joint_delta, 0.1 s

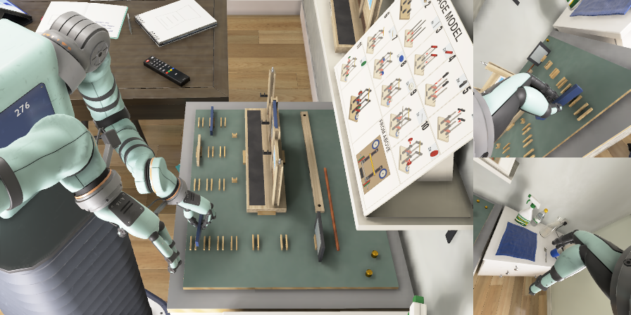R joints 120 55 -88 117 -124 91 -117, 430 -56 453, 0 0 -100, 100 0 0, 81, tips 13 -10 103, 18 89 104, 3 90 105. L joints -10 15 -27 127 11 -109 91, 316 212 75, 0 1 -100, -85 -53 0, 3, tips 12 -31 104, 18 -45 106, 4 -47 105. Torso joints 339. Base. Camera 746 -316 1106, -34 56 -76, 85 53 0

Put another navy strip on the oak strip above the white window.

L514507584544582449448497t501488496i499509496m500504498 B500500500
